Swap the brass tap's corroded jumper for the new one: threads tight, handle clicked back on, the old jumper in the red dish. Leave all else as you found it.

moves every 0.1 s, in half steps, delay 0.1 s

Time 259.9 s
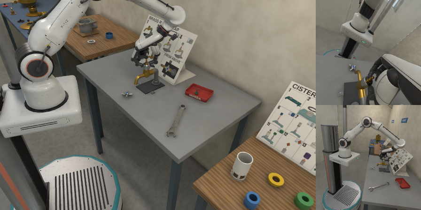C538 R483648519497600500400497492013t509541653i525587656m509564589r486560580l469559572e438543478

Rt502498500i500500499
Rt507492501i499509500m500498506r500500504l501498505
Rt509490502i499513500m500497510r500498505l500498504
Rt512492501i499511500m500497511r500496506l501497508
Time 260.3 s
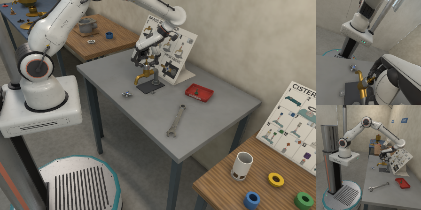C538 R484648519497600500400497493019t512536654i525590656m509563590r486560581l469559573e438543477

Rt507500500i499503500m500500508r500498507l500499504
Rt504504500m500501506r500499506
Rt501505500r500501505l501500502
R498486498r500500503l501500502
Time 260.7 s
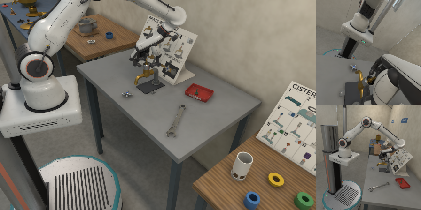C538 R484649519497600500400497493028t523531655i523600656m509561603r486557590l469556580e438543477

R498464498m500500501r500500503l501500502
R500446498500496500500t501505500i501496501l500499503
R500438496500490500500
R498446496500476500500t500501500i499500500
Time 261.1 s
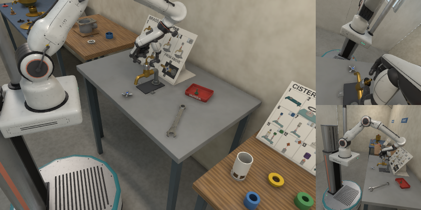C538 R484642519497600501400497492024t524535655i524598656m509562605r486557594l470556583e436541476

R496456496500456500500t500503499i500498499m500500499r500500499
R494470494498442500500t500499500i500498500m500500501r499500500
R496476494498438498500t500501499i501497499m499500500r500500499
R496476492498438498500t500506498i501493497m500500496r500501496l501501497
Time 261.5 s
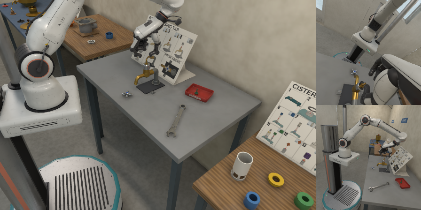C538 R483632518498600501407498463018t524539654i524595656m509562605r486557594l469555584e433539478

R494476492496438498500t500501500i500498500m500501500r501500500l501500500
R492482490496438498500t500503500i500496500m500500498r500500498l501501499
R488492488496438500500t500497502i499503502m500500503r500499502l500500502
R482504484496438500500t500498501
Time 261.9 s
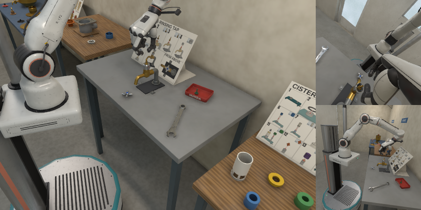C538 R483628517500600500433500425014t524541654i525592656m509562603r486557592l470555583e426536480

R476518479496436498500r500500502
R471532475498436498500t500499500i500501500
R465548471498438500500
R461560467496438500500
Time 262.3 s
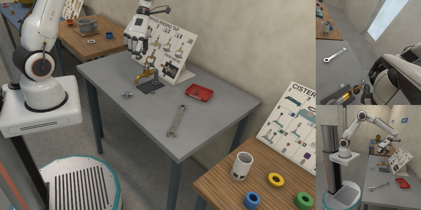C538 R478632513501600499475500403017t524539655i524594657m509562605r486557594l470556584e415529478

R455572465496438498500
R451580463498440498500
R449584461498440500500
R449582461498440500500
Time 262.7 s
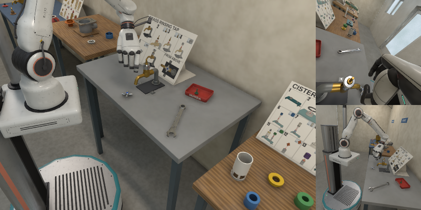C538 R470648506502600498521498402018t524539655i524594656m509562605r486557594l470556584e405524473

R449582463498440500500
R457572467498446500500
R467556473498458500500
R478534483498474500500
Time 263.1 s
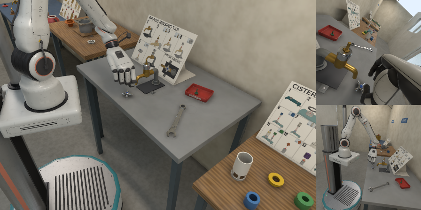C538 R460665498503600497560496420018t524539655i524594656m509562605r486557594l470556584e400521470

R488514492
hold
hold
hold
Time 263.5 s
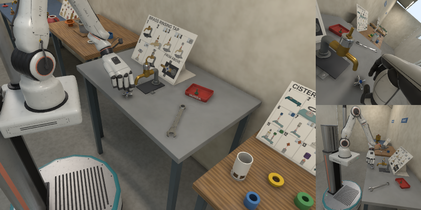C538 R457670496504600497569495427018t524539655i524594656m509562605r486557594l470556584e399521470

R510514502500498502500
R518528506500496502500
R518534506500496500500
R510532504t500504500i500497500
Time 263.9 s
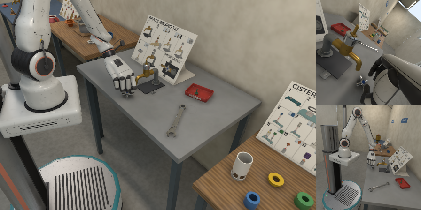C538 R459674497503600496570495429018t524539655i524594656m509562605r486557594l470556584e401523473

R506530502502498498500t500503499i500498499
R502526500t501506498i501494498m500500497r500500497l501500498
R500514498t500499500i500499500m499500500r499500500l501500500
R500504498500500500500t501503499i501496499m500500498r500500499l500500499
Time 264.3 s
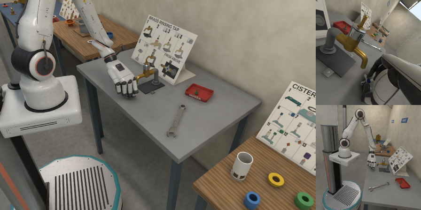C538 R460680498504600497571495429011t524543654i525590655m509562604r486557592l470556583e405526479

Rt501508497i501492497m500500496r500501496l500501497
Rt501510497i502490497r500500496l501501496
Rt500509497i501491497m500500495r500500496l501501496
Rt500509497i501491497m500500496r500500496l501501497
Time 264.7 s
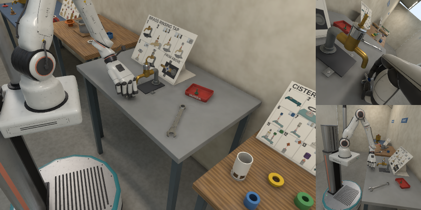C538 R461680498503600497570495429005t525547653i526586654m509562600r486557589l470557580e406527480

Rm500500496r500501496l500501497
Rt501505498i501495499m500500496r500501496l500501497
Rt500504498i500497499m500500496r500501496l500501497
Rm500500496r499501496l500501497
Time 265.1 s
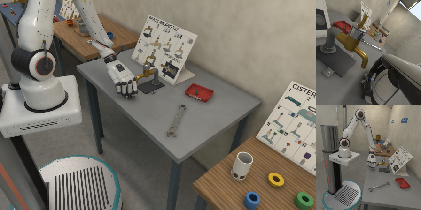C538 R461680498503600497570495429005t525547654i525585655m509562594r486558584l470558576e406526480

R500496498m500501496l500501497
R500480498t500504499r499502498
R498460496m500502498r500502498
R494440492500494500500
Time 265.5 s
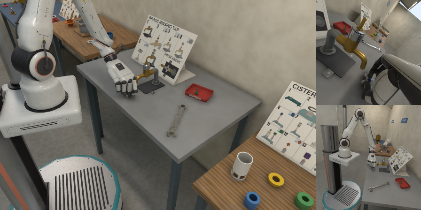C538 R461677498504600497570495429005t525547654i525585655m509563590r486560580l469559573e405526478

R490424490500484500500t500506498i501494499r500501499
R498410492500470500500t500507497i501493498
R512406498500458500500t501509496i502492497
R532406509500454502500t501510496i502491496
